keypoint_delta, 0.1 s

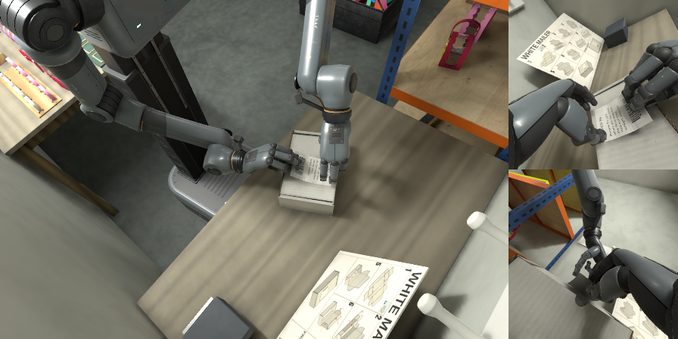R -2 768 424, 87 45 -19, 44 -89 -10, 0, tips 17 42 123, 24 54 124, 6 54 124, -14 42 57. L 80 751 403, -1 100 1, 5 -1 100, 51, tips 17 -13 124, 27 -80 125, 6 -80 124, -13 -40 66. Base. Camera 869, -13 87 47, 99 15 0

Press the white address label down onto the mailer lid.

R500500500t502510497i499493497m500495497r500500500 L501525497499499494499499503t500500500i500500500m500500500r500500500 B500500500
